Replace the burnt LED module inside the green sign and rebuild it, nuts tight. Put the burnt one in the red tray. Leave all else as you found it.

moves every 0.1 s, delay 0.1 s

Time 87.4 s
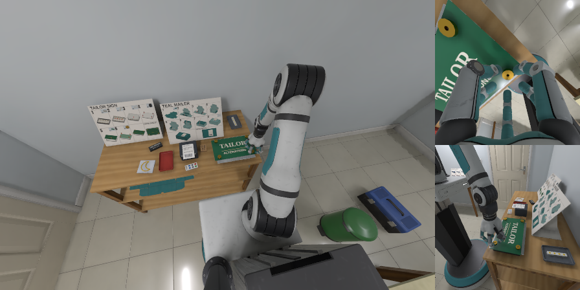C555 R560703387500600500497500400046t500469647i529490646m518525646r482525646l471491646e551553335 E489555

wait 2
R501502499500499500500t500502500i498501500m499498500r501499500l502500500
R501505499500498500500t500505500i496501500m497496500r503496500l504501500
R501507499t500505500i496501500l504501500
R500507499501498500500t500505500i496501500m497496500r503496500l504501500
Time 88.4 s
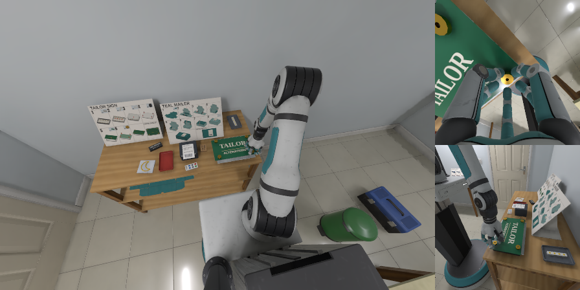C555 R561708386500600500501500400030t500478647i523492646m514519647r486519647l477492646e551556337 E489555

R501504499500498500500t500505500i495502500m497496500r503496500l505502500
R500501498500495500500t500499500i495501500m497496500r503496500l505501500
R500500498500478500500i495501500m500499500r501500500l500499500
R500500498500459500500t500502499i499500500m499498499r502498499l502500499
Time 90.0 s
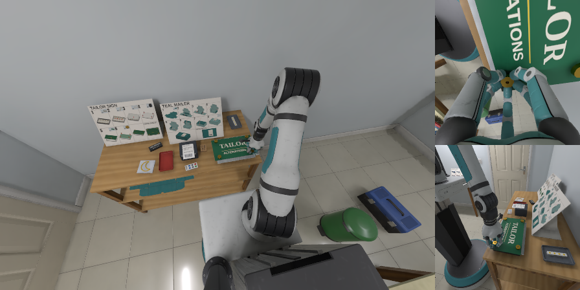C555 R561710386499600500567501574020t500482647i518496646m510514646r490515647l483494646e552557338 E489555

R501499498500446500500
R501498498500447499500
R501498498500447499500
R501499498500447500500
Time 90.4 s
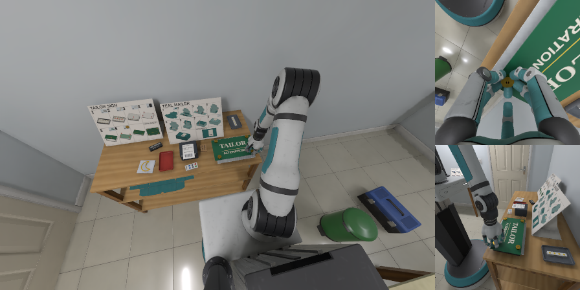C555 R561710386500600500503500600020t500482647i518496646m511515647r490515647l483495646e552557338 E489555

R501499498500446500500i486499493r505488494
R501498498500446500500
R501498498500447500500
R501499498500447500500
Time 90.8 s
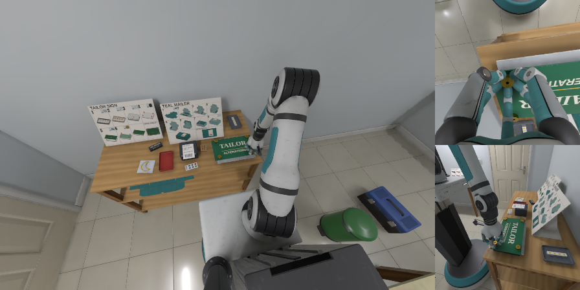C555 R561709386500600500423500564021t500482647i517496646m510515647r490515647l482495646e552557338 E489555

R501499499500447500500
R501498499500447500500
R501498499500448500500
R501499499500449499500
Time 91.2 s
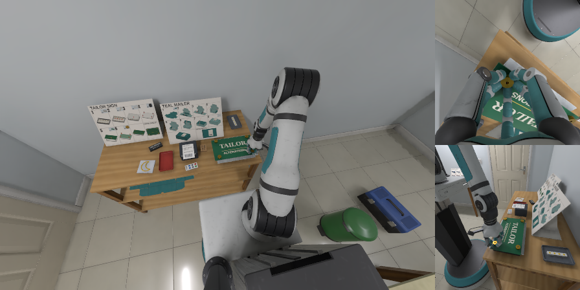C555 R561709386500600500400500500020t500482647i517496646m510515647r489515647l482495646e552557338 E489555

R501498499500449499500
R501498499500449500500
R501499499500449500500
R501498499500453500500t500511494m495490494r506488493l512505494
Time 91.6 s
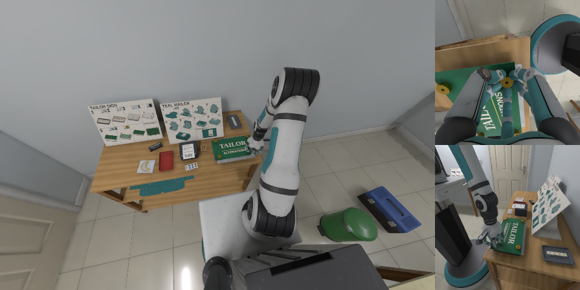C555 R561709386500600500428500431020t500482647i517495646m510514647r489515647l482494646e552557338 E489555

R501498499500471500500
R501499499500489500500
hold
hold
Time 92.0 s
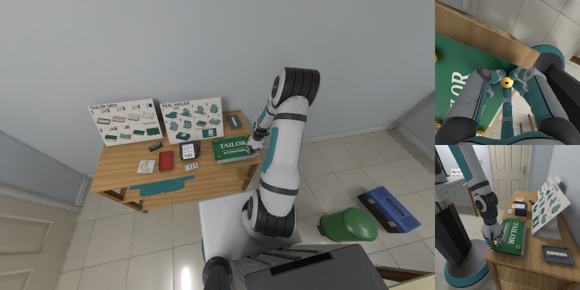C555 R561709386500600500466500406020t500481647i517495646m510514646r489514647l482494647e552557338 E489555

R500498499500501500500t500509495i491500495m496493496r505491495l509504495
R500498499500502500500t500503499i497500499m499497499r502497499l503501499
Rt500499500i501500500m500501500r499500500l499500500
R501499499500505500500r499500500
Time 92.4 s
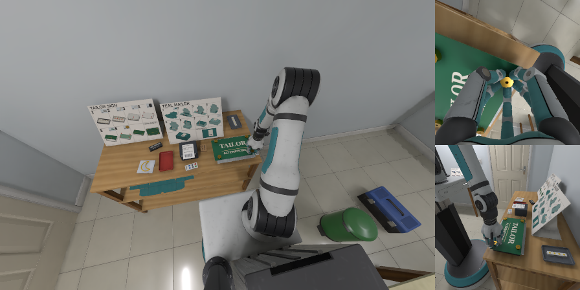C555 R561709386500600500465500406021t500481647i517495646m510514647r489515647l481494647e552557338 E489555

R501499499500523500500m500501499r499501499
R500499499500541500500t500500499i501499499m501501499l499500499
R500499500501549500500t500497500i503499500m502502500r498502500l498499500
R500499499500551500500t500493499i506498500m504506500r496505500l494497499
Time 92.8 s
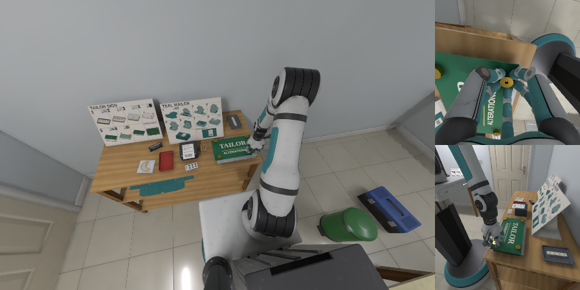C555 R561709386500600500437500423024t500479647i518495646m511516646r488516647l479494647e552557338 E489555

R501499499500551500500t500495500r497504500
R501500499500551500500l497499500
R500500499500551500500i502499501m502501501l500500501
R500499500500551500500
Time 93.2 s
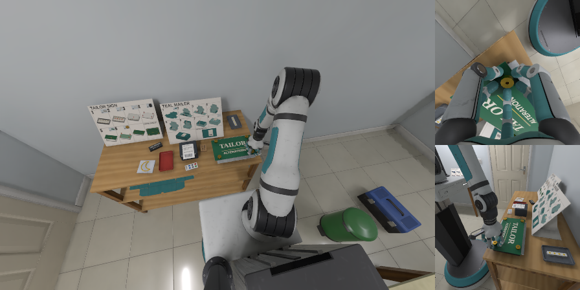C555 R561709386500600500400500498036t500474647i524493646m514521646r485521647l474492646e552557338 E489555

R500499500500551500500t500500499l501500500
R500499499500552500500
R500499499500553500500
R500499499500554500500
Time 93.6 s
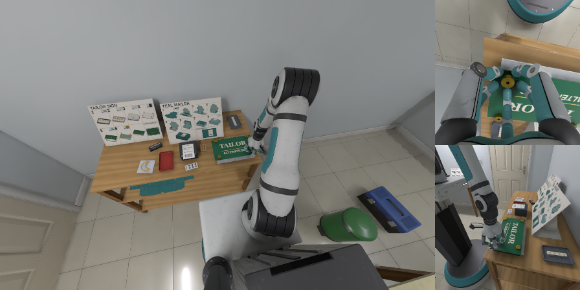C555 R561709386500600499427501569036t500474646i525492647m516521647r484521647l475492647e552557338 E489555

R500499499500554500500
R501499499500553500500
R501499499500553500500
R500499499501554500500
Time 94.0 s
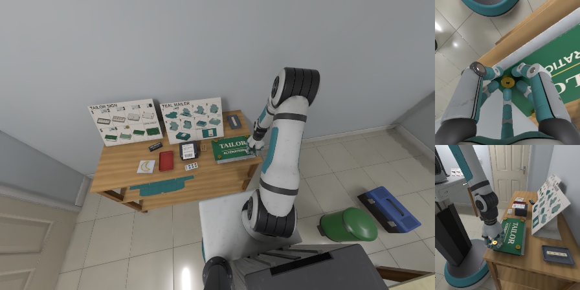C555 R561709386500600499499501600037t500474646i525492647m516521647r484521647l475492647e552557338 E489555

R500500499501554500500
R500499499500553500500
R500499499500553500500
R500499499500554500500
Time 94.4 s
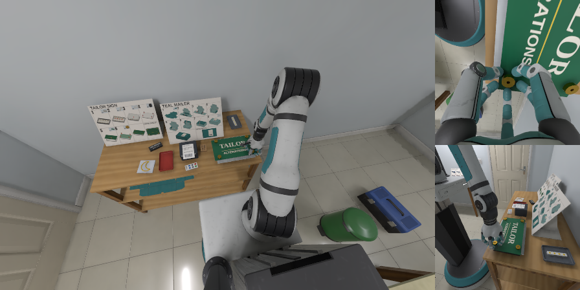C555 R561709386500600500565500576037t500474646i525492647m516521647r484521647l475492647e552557338 E489555

R500499499500554501500
R501499499500553500500
R501499499500552500500
R500500499501551500500
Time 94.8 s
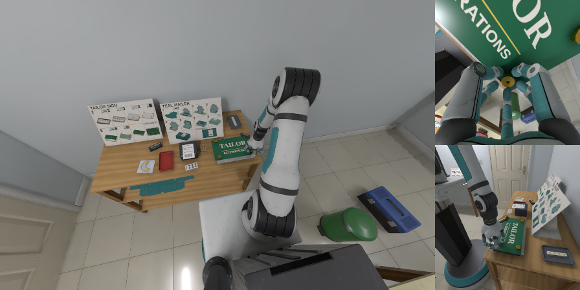C555 R561709386500600499600500496037t500474646i525492647m516521647r484521647l475492647e552557338 E489555

R500500499501551500500
R500499499500551500500
R500499500500551500500
R500499500500551500500
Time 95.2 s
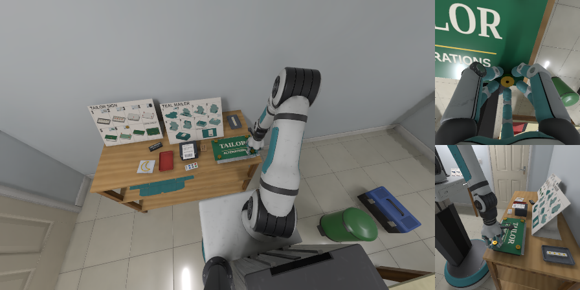C555 R561709386500600500576501435037t500474646i525492647m516521647r484521647l475492647e552557338 E489555

R500499499500551500500
R501499499500549500500
R501499499500533500500
R500499499500514500500
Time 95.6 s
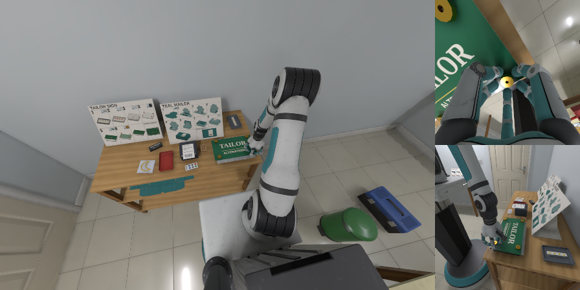C555 R561709386500600500504500400037t500474646i525492647m516521647r484521647l475492647e552557338 E489555

hold
hold
R500500499500499500500i498500500m498498500r501499500l501501500
R500500499500498500500t500504501i495501500m496496500r503496500l504502500
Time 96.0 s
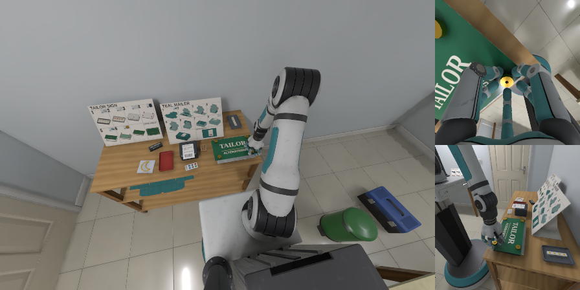C555 R561709386500600500498500400037t500474646i525492647m516521647r484521647l475492647e552557338 E489555

R500500499500498500500i494502500m496495500r504496500l505502500
R500500499500498500500t500505500i494502499m496495499r504496500l505501500
R501500500500498500500t500506500i494502500m496495500r504495500l505501500
R501499500500495500500t500506500i494502500m497495500r503495500l505501500
